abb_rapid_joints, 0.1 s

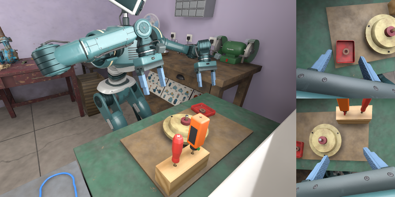R joints 100 66 -78 126 -92 96 64, 410 -259 1027, 33 -2 -94, -8 -100 0, 90. L joints 68 40 -61 109 -112 84 23, 503 113 938, 35 -28 -90, -63 -78 0, 72. Torso joints 340. Base. Camera 709 -710 1272, -52 71 -48, 80 59 1
T_ROB_R: MoveAbsJ [99.9,65.6,-78.1,126.3,-92.0,96.1,64.3], vmax, fine, tool0;
T_ROB_R: g_MoveTo 89.9;
T_ROB_L: MoveAbsJ [68.3,40.3,-61.1,109.5,-112.3,84.4,23.1], vmax, fine, tool0;
T_ROB_L: g_MoveTo 71.9;
Set_torso [339.9];
Set_base [0.0,0.0,0.0];

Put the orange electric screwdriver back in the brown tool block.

Stop;
